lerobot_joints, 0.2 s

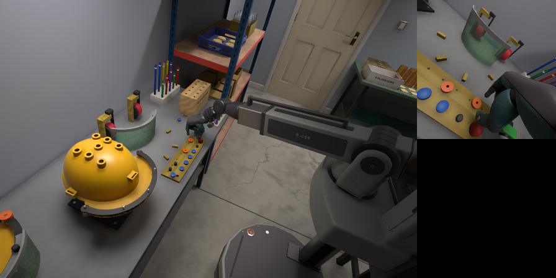R joints 18 74 86 16 -42 -28, 672 -151 52, -3 0 -100, 100 2 -3, 18, tips 15 22 122, 15 73 123, 6 37 87, -9 31 78, -18 32 70. Torso joints 689. Base. Camera 395 671 782, 18 -74 -65, -91 -38 18
{"j1.pos": 17.9, "j2.pos": 74.2, "j3.pos": 85.8, "j4.pos": 16.1, "j5.pos": -41.5, "j6.pos": -27.8, "grip.pos": 19, "thumb_x.pos": 15.4, "thumb_y.pos": 22.2, "thumb_z.pos": 121.5, "index_x.pos": 15.1, "index_y.pos": 72.8, "index_z.pos": 122.6, "middle_x.pos": 6.3, "middle_y.pos": 36.7, "middle_z.pos": 87.2, "ring_x.pos": -8.6, "ring_y.pos": 31.5, "ring_z.pos": 78.4, "little_x.pos": -18.1, "little_y.pos": 32.3, "little_z.pos": 70.4, "t1.pos": 688.8, "forward.pos": 0.0, "left.pos": 0.0, "turn_left.pos": 0.0}

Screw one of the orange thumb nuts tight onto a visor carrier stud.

{"j1.pos": 17.3, "j2.pos": 73.6, "j3.pos": 88.0, "j4.pos": 15.8, "j5.pos": -40.7, "j6.pos": -27.2, "grip.pos": 19, "thumb_x.pos": 15.5, "thumb_y.pos": 22.3, "thumb_z.pos": 121.5, "index_x.pos": 15.5, "index_y.pos": 73.9, "index_z.pos": 122.9, "middle_x.pos": 6.2, "middle_y.pos": 36.9, "middle_z.pos": 86.8, "ring_x.pos": -8.8, "ring_y.pos": 32.0, "ring_z.pos": 77.9, "little_x.pos": -18.3, "little_y.pos": 32.9, "little_z.pos": 70.3, "t1.pos": 688.8, "forward.pos": 0.0, "left.pos": -0.1, "turn_left.pos": 0.0}
